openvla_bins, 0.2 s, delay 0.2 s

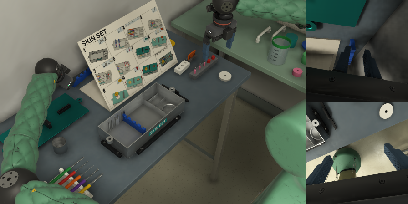R 238 -190 1401, -1 70 71, 80 -42 43, 110. L -349 -87 1552, 12 13 98, -80 -57 18, 28. Camera 1099, 1 -70 -71

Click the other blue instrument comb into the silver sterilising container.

128 128 128 128 128 128 255 128 128 129 128 128 128 65
